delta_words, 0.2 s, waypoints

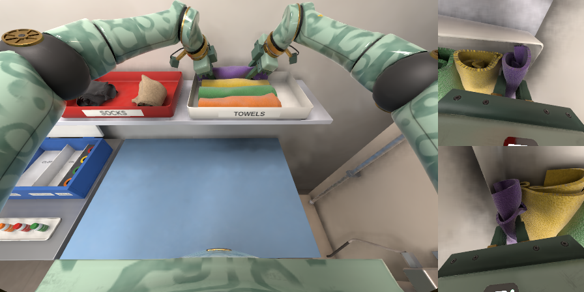R 115 254 582, -42 80 43, 8 50 -86, 18. L -24 256 569, 31 82 49, -7 -49 87, 18. Base. Head 0 50. Camera 1472, 0 77 64, 100 0 0

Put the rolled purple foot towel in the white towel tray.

R down 1 near 1 tipnear 1 close 8 L down 1 ccw 1 close 8 B500500500
